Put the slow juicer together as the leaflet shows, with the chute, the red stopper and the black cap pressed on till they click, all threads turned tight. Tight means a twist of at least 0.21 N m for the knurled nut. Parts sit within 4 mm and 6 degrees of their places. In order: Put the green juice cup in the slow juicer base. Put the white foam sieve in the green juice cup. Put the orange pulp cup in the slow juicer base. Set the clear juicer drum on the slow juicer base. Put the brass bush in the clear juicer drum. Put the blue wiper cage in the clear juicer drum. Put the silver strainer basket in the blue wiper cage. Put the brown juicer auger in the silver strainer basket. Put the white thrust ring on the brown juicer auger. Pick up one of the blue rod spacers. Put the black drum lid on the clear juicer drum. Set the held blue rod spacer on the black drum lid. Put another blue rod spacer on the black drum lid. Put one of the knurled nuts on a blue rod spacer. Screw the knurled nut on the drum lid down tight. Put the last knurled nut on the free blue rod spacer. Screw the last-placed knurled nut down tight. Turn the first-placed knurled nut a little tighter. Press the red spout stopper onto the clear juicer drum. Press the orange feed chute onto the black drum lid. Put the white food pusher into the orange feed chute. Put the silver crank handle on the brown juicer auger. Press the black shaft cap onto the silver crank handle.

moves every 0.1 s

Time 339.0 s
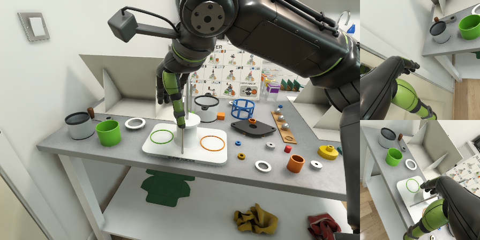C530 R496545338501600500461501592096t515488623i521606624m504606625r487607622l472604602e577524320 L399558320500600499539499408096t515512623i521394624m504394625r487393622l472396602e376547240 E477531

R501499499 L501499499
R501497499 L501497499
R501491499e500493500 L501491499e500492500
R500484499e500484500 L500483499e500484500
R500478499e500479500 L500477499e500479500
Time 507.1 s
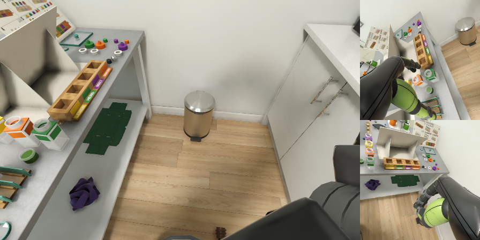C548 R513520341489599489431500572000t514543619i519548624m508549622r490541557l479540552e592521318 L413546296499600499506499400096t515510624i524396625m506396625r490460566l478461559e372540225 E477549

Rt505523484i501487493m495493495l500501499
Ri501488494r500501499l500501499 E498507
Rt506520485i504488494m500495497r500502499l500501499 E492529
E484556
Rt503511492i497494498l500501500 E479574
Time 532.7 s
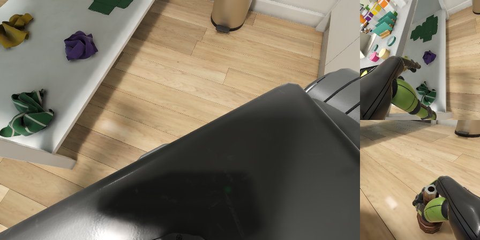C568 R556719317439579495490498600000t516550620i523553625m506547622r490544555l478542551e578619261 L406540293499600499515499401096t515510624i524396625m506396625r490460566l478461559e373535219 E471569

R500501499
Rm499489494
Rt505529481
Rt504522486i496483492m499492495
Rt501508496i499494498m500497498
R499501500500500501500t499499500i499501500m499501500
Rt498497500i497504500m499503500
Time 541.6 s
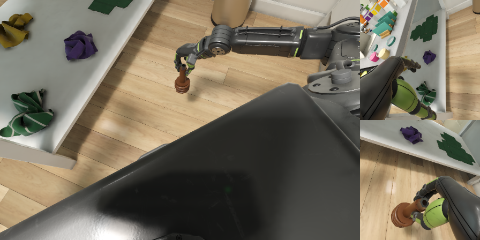C568 R504645362490599488427501569017t516528624i524562626m506561625r490543556l478542551e594575325 L407540293499600499515499401096t515510624i524396625m506396625r490460566l478461559e373535219 E471569

R484448510500496501500
R489446507500497500500e495482511
R492445505e496481510
R494445503e498482508
R495445501
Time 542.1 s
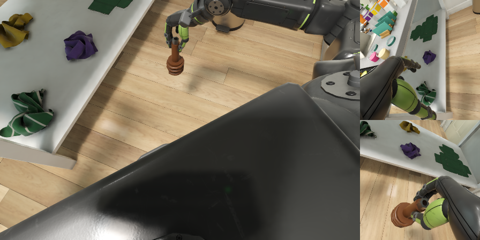C568 R498616366490599488424501565017t516529624i524562626m506561625r490543556l478542551e592566330 L407540293500600499515499401096t515510624i524396625m506396625r490460566l478461559e373535219 E471569

R496445501
R496445501
R496445500
R497445498
R499445496
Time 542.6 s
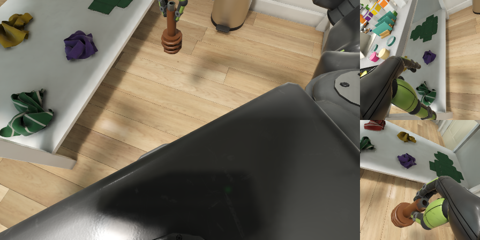C568 R495587366490599488425501566017t516529624i524562626m506561625r490543556l478542551e589558334 L407540293500600499515499401096t515510624i524396625m506396625r490460566l478461559e373535219 E471569

R501445494
R503445491e492480507
R505446489e493478506
R506447486
R508448483
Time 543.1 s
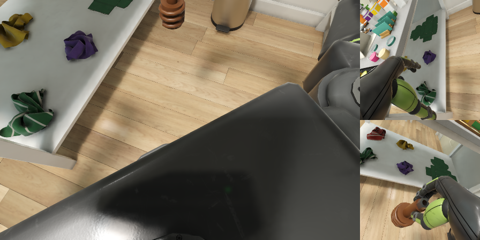C568 R497558361490599488425500566017t516529624i524562626m506561625r490543556l478542551e585548338 L407540293499600499515499401096t515510624i524396625m506396625r490460566l478461559e373535219 E471569

R510449480
R511451478
R512451477
R513452477
R512453477t503539482i496478491e494472499
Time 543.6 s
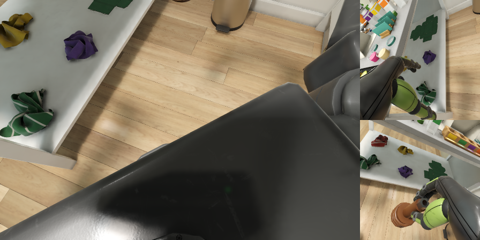C568 R503531349489599487425500566017t516529624i524562626m506561625r490543556l478542551e581536339 L407540293500600499515499401096t515510624i524396625m506396625r490460566l478461559e373535219 E471569

R512456478e498468495
R510464482e502471492
R507474487e503477492
R503485493e501488496
Re500496499
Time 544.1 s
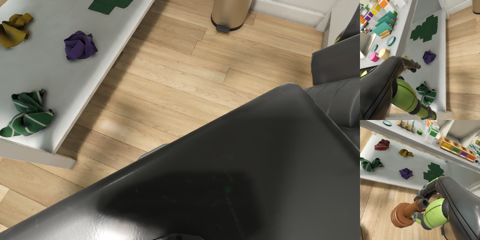C568 R508515341489599487425500566018t514529624i523562626m506561625r490543556l478542551e581524336 L407540293500600499515499401096t515510624i524396625m506396625r490460566l478461559e373535219 E471569

hold
hold
hold
R501497500 L500498499
R500494500e500495500 L500494500e500495499
R500489499e500490500 L500490500e500490499
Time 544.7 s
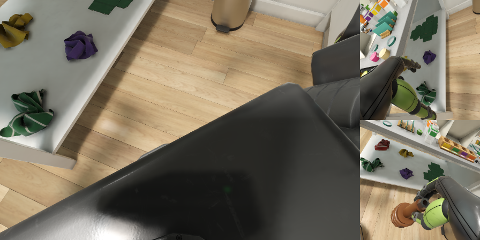C568 R508515341489599487425501566018t514529624i523562626m506561625r490543556l478542551e581523336 L406540293500600499515499401096t515510624i524396625m506396625r490460566l478461559e373534219 E471569

R500486499e500486500 L500487500e500487500
R500483500e500484500 L500484499e500484500
R500480500e500481500 L500480500e500481500
R500476500e499478500 L500476500e500478501
R500473500e497476500 L500473500e500477502
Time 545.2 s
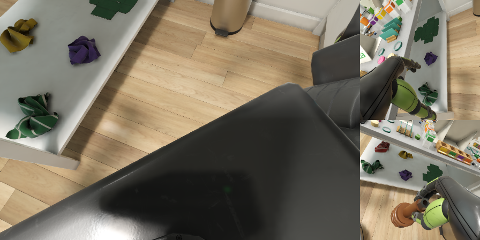C568 R508514341489599487425501566018t514529624i523562626m506561625r490543556l478542551e581523336 L406540293500600499515499401096t515510624i524396625m506396625r490460566l478461559e373534219 E471569

R500476500e498478500 L500476499e500479501
R500478499e499480500 L500479499e500480501
R500479499e500480500 L500480500e500480500
R500478500e500479500 L501479500e500480500
R501480500e501480500 L501480500e500480500
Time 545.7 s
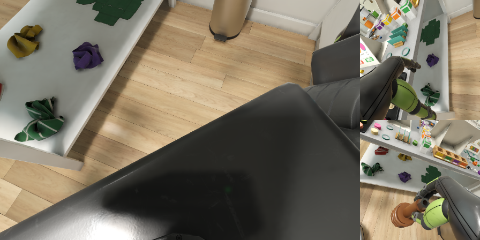C568 R508513341490599487425501566018t514529624i523562626m506561625r490543556l478542551e581522336 L407539293500600499515499401096t515510624i524396625m506396625r490460566l478461559e373534219 E471569

R501479500e500480500 L500480500e500480500
R500479500e500480500 L500480499e500481499
R500478499e499479500 L500479499e500480500
R500479499e500479500 L500479499e500480500
R500478499e499479500 L500478500e500479500
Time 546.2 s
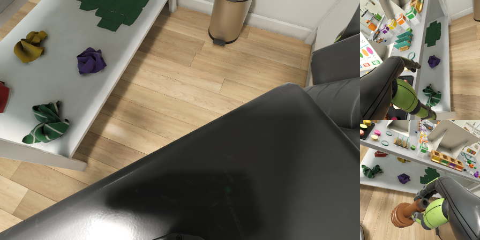C568 R508513341489599487425501566018t514529624i523562626m506561625r490543556l478542551e581521336 L407539293500600499515499401096t515510624i524396625m506396625r490460566l478461559e373533219 E471569

R500480500e500481500 L500480500e500480500
R500480500e500481500 L500481500e500481500
R500480500e500481500 L500481499e500481500
R500479499e500480500 L500480499e500481500
R501479499e500480500 L500480499e500480500
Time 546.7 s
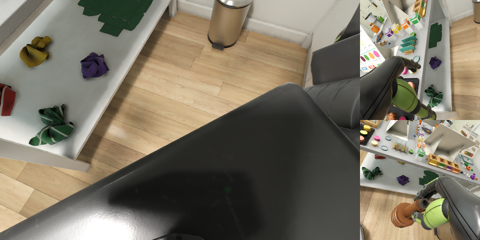C568 R508513341489599487425501566018t514529624i523562626m506561625r490543556l478542551e581522336 L406539293500600499515499401096t515510624i524396625m506396625r490460566l478461559e373534219 E471569

R501478499e500479500 L500478500e500479500
R500478499e500479500 L500478500e500479500
R500477499e499478500 L501478499e500479500
R500478499e500479500 L501479499e500480500
R501478499e500479500 L500478499e500479500
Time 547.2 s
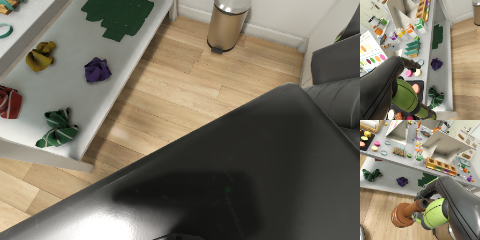C568 R508513341489599487425501566018t514529624i523562626m506561625r490543556l478542551e581522336 L407539293500600499515499401096t515510624i524396625m506396625r490460566l478461559e373534219 E471569

R501478499e500479500 L500478499e500479500
R500478500e500479500 L500478499e500479500
R500478500t506538482m499482491e500479500 L501479499e500479500
R500477499e499478500 L500478499e500479500
R501478499e500479500 L500479499e500480500
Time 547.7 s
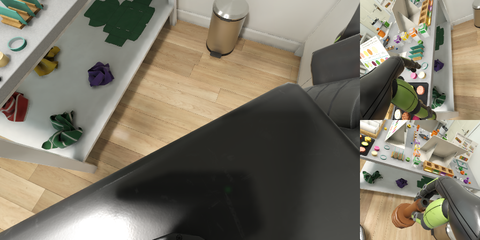C568 R508513341489599487425501566017t515529624i522563626m504561625r490543556l478542551e581522336 L407539293500600499515499401096t515510624i524396625m506396625r490460566l478461559e373534219 E471569

R501478499e500479500 L500478499e500479500
R501477499e500478500 L501478499e500478500
R500476499e499477500 L501477499e500478500
R500478499e500478500 L501478499e500479500
R500480498e501480500 L500480499e500479499
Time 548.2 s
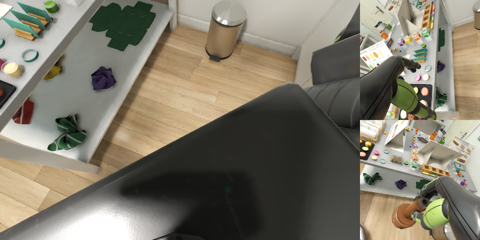C568 R508514341490599487425501566017t515529624i522563626m504561625r490543556l478542551e581523336 L407539293500600499515499401096t515510624i524396625m506396625r490460566l478461559e373534219 E471569

R501482498t503537483i498476490e502481500 L500482499e500480497
R501485499e502484500 L500485499e500484498
R501488499e501489500 L501489499e500489499
R501492499e500494500 L501493499e500494500
Re500498500
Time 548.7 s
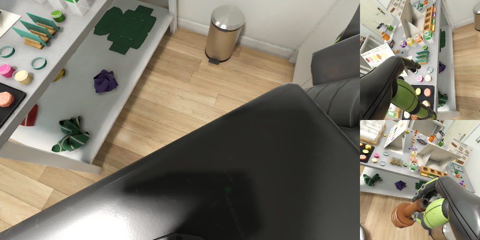C568 R508515341489599487425501566016t514529624i527560625m504561625r490543556l478542551e582524336 L407541293500600499515499401096t515510624i524396625m506396625r490460566l478461559e373535218 E471569

Rt505537483m501481490
hold
hold
E503497
E521479
